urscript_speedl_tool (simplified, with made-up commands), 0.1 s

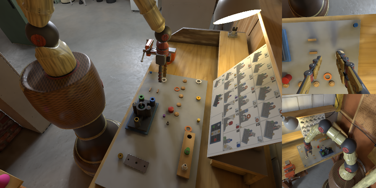R 74 650 720, -1 100 -1, 34 1 94, 44. Base. Camera 1522, -6 74 67, 100 8 0

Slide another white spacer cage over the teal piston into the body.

speedl(in_tool([-0.010, 0.106, 0.067, 0.00, 0.00, 0.00]), a=5)
rq_move(170)
set_base([0.000, 0.000, 0.00])
